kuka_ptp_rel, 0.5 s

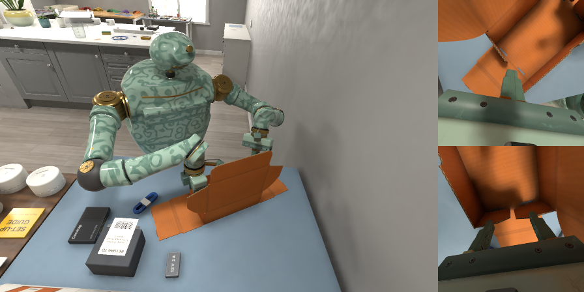R joints 93 22 -75 104 127 -128 40, 483 -58 84, 1 0 -100, 100 -7 1, 69. L joints 62 51 -36 130 113 -120 42, 476 200 112, 31 -27 -91, -85 -51 -13, 0. Torso joints 208. Base. Camera 922 -243 690, -66 41 -63, 49 87 5

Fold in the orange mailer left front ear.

R: PTP_REL {A1 -0.30, A2 -0.03, A3 0.03, A4 -0.15, A5 -0.27, A6 0.06, A7 -0.20}
R: GRIP(70.2)
L: PTP_REL {A1 2.55, A2 12.85, A3 -5.02, A4 0.33, A5 17.55, A6 2.99, A7 25.65}
SET_torso({t1 1.3})
